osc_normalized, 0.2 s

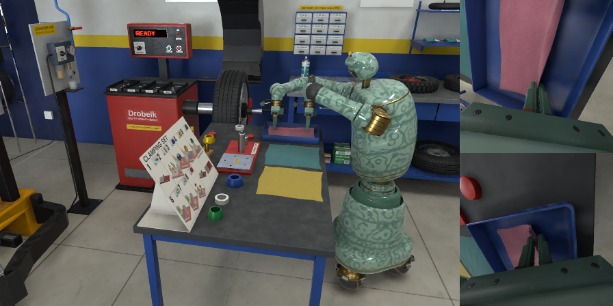R 593 -102 29, 1 33 -94, -3 -94 -33, 9. L 406 -99 29, 2 34 -94, -3 -94 -34, 2. Base. Camera 495 1793 723, 17 -89 -41, -98 -19 -1

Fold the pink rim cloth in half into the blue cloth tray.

[0.003, -0.002, 0.001, 0.000, 0.000, 0.000, 0.39, 0.000, 0.004, 0.002, 0.000, 0.000, 0.000, 0.37, 0.000, 0.000, 0.000]
